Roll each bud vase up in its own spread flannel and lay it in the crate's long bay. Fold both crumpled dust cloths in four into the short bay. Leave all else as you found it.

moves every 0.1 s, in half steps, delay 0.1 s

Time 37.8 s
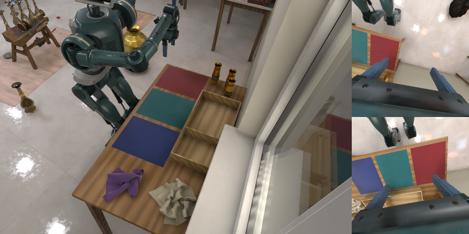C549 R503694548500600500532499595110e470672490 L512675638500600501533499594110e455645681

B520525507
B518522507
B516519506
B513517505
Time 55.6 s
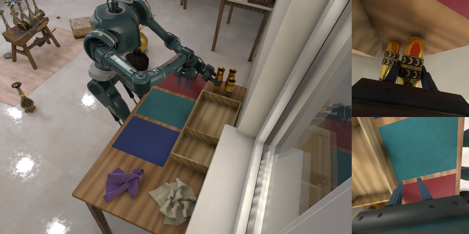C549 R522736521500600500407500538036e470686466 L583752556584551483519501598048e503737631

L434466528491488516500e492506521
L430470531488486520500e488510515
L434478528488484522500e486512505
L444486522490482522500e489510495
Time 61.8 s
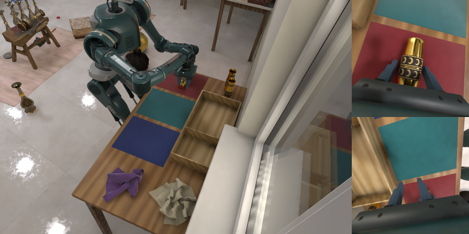C549 R523737521500600500407500538036e471687467 L528769567482587454407500537066e487748639

R524524525 L510456517512500495500e540470521
R530530533 L515448521517500492500e555456527
R532530534 L521450522517500492500e557450526
R521520522 L515470514511500497500e537466516
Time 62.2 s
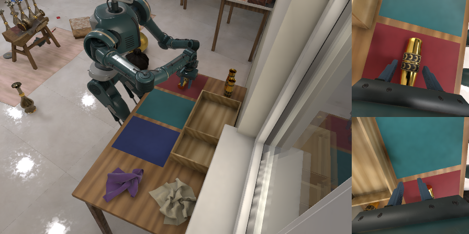C549 R527741526500600500407500538036e474689472 L530761570485591461407500537066e494743643

L505490505
hold
hold
R518516517 L525494509509502496494e525474507
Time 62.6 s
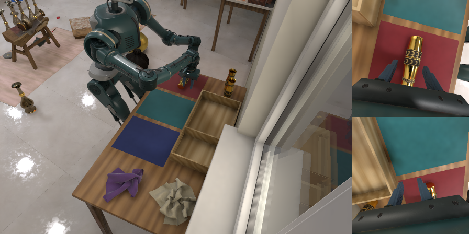C549 R530743529500600500407500538036e477690475 L532757572486593466407500537066e499738645

R534532534 L549488518519502493500e551446512
R539540540 L564492524523500490500e557434511
R538538537 L568500525523500490494e549436503
R534536534 L570502523523500490500e538448490
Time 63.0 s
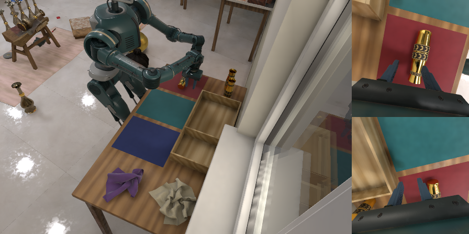C549 R537750535499600500407499538036e482693485 L542756576491597479407500537056e509726646

R533538532 L569506521521500491494
R526542526 L558516514519500493500
R522542518 L545524508514500493494
R515544512 L534534503512500493500
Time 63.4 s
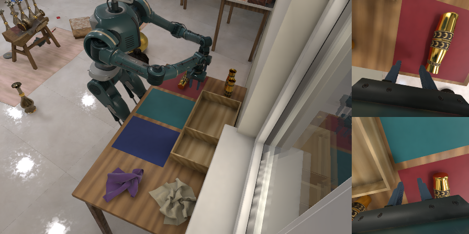C549 R542757541499600500407499538036e485696493 L554757580496600492407499537048e514721642

R512542508 L525542499508500494494
R509538505 L518544496505500497500
R510532503501498498500 L514538495502500499500
R506524502 L509528496502500499500
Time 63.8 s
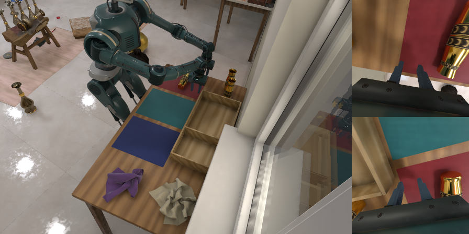C549 R546767543500600500407500538036e486701499 L561767580499600499407500537036e514722637

R504514501 L505518497502500499500
R501506502
hold
hold
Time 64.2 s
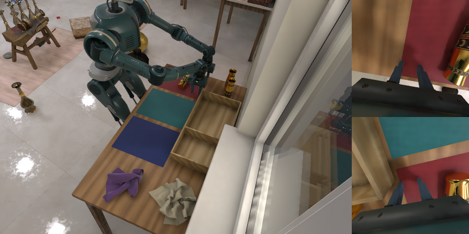C549 R546770543500600500407500537036e486703500 L562770580500600500407500537036e514722636

hold
R500502500 L500504500
R498508499 L498510499
R496514501499500502500 L496514499
R494516500 L494514498
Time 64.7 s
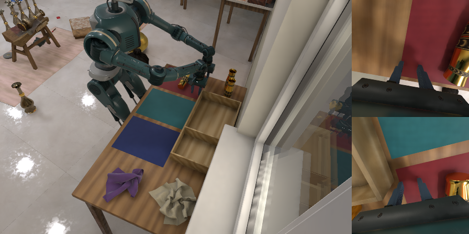C549 R546770543500600500407500537036e485703500 L562771580500600500407500537036e514722636

R496514501 L496512499
L496512499
L498510499500500500500
R496510501
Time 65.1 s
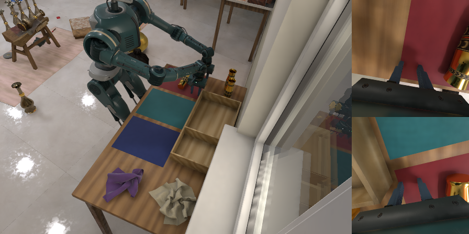C549 R546772543500600500407500537036e485704500 L561772579500600500407500537036e513723636

hold
R498508501 L498508501
R498508499
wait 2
R496508501498500501494 L498508501500500500494
R493508502 L493508502
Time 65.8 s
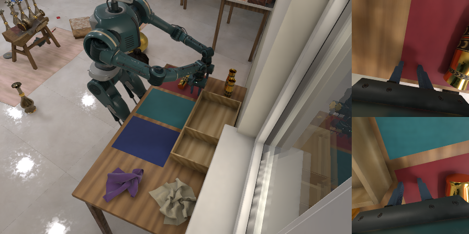C549 R546772543500600500407500537036e485704500 L561772579501600500407501537036e513723636

R491508504 L491508504500500500494
R491508502500500500494 L493508504500500500494
R489508503 L490508506
R491508502500500500494 L493508504499500502494
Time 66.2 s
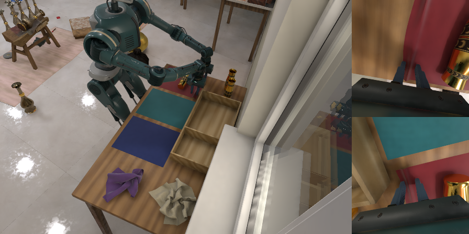C549 R544771544500600500407501537024e485704499 L559772580501600500407501537023e512724638

R489508503 L490508506
R491508502499500502494 L493508504500500500494
R491508502 L493508504
R496508499500500500496 L497508503500500500496
